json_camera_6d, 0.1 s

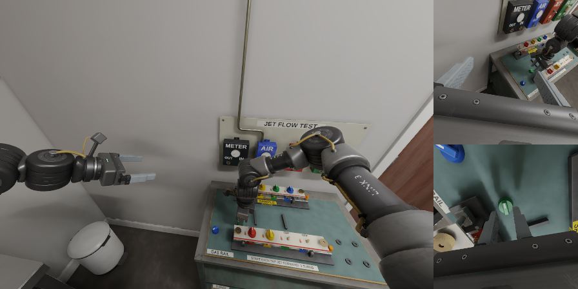R 115 343 669, 0 84 55, 29 -53 80, 27. L -245 76 489, 65 9 75, 67 40 -63, 110. Base. Camera 718, 0 -84 -55
{"right": {"position": [0.115, 0.343, 0.669], "rotation": [-0.958, -0.154, 0.240, 0.285, -0.525, 0.802], "gripper": 0.027}, "left": {"position": [-0.245, 0.076, 0.489], "rotation": [0.356, -0.913, -0.198, 0.668, 0.397, -0.630], "gripper": 0.110}, "base": [0.000, 0.000, 0.000]}

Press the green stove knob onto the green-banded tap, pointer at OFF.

{"right": {"position": [0.116, 0.342, 0.668], "rotation": [-0.958, -0.155, 0.241, 0.287, -0.525, 0.801], "gripper": 0.027}, "left": {"position": [-0.245, 0.076, 0.489], "rotation": [0.356, -0.913, -0.198, 0.668, 0.397, -0.630], "gripper": 0.110}, "base": [0.000, 0.000, 0.000]}
